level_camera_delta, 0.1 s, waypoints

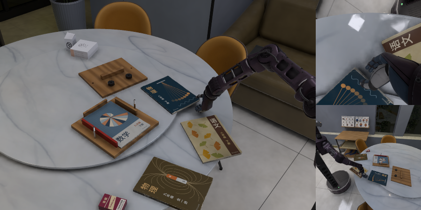R 216 997 1250, -54 46 70, 33 88 -33, 31, tips 13 17 104, 18 61 105, 3 61 105, -11 62 102, -23 63 92. Base. Camera 1020, 1 63 77, 100 -2 0

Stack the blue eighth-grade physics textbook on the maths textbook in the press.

R494505507501500501501t500500500i500500500m500500500r500500500l500500500
